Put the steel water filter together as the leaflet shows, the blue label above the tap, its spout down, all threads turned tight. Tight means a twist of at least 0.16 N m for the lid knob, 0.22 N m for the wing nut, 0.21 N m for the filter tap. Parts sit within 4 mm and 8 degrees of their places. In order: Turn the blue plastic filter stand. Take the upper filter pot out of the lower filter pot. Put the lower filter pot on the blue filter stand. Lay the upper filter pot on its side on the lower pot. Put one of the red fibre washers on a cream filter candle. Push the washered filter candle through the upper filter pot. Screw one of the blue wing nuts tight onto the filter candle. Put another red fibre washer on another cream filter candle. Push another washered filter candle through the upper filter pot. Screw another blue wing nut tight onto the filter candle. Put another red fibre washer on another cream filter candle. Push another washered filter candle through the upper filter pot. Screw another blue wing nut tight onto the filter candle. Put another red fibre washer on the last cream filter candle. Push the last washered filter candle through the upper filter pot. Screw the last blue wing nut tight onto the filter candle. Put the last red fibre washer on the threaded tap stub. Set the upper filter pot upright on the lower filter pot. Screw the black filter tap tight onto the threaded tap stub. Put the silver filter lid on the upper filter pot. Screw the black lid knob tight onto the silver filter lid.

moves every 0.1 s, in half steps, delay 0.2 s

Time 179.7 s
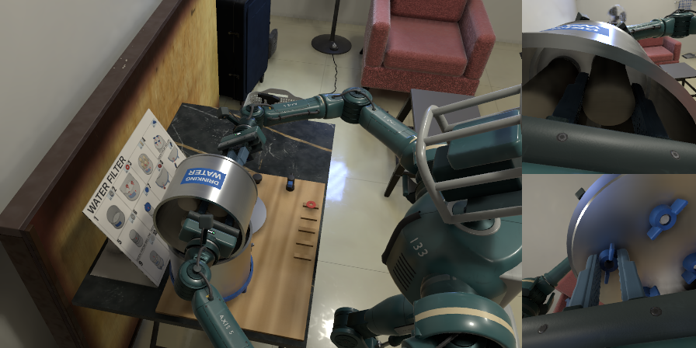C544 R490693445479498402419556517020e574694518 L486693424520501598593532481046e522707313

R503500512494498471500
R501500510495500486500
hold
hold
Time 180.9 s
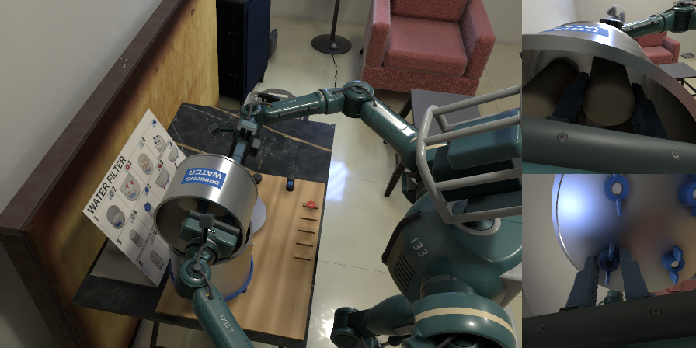C544 R491693445480498402479598503029e574689518 L486693424520501598592533480046e521707313

hold
R502500502500500500510
R505492508
R511484511498502502500
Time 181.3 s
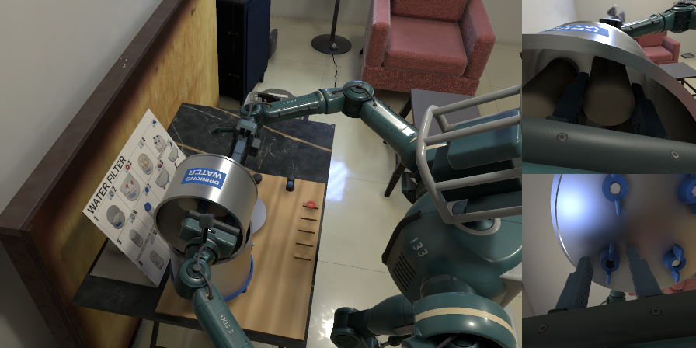C544 R491693445480499402480598503040e574689518 L486693424521501598592533480046e521707313

R522488506
R530498496500500502500
R531494492
R529484492500500502500
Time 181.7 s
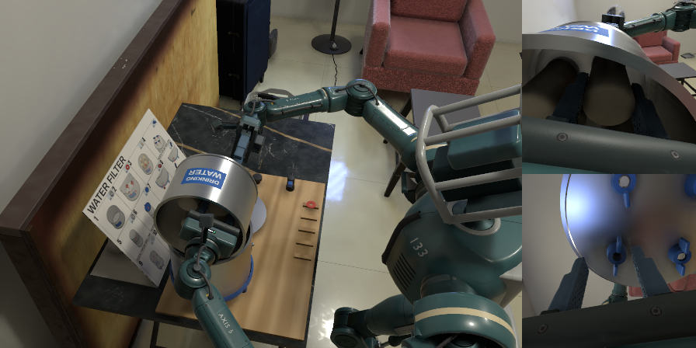C544 R493691447479497402479598502050e577688520 L486693424521501598592533480046e521707313

R520472496500500504500
R512466499
R500466500502500502500
R490466503
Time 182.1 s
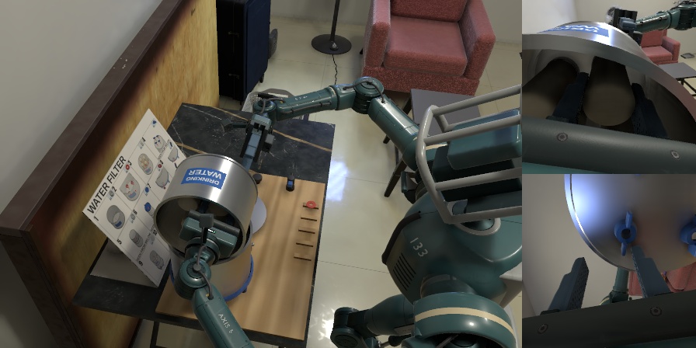C544 R499688446479497402477597502050e582688522 L486693424521501598592533480046e521707313

R478474504500500504500
R469484508
R465492507500500502500
R465494509e469488482
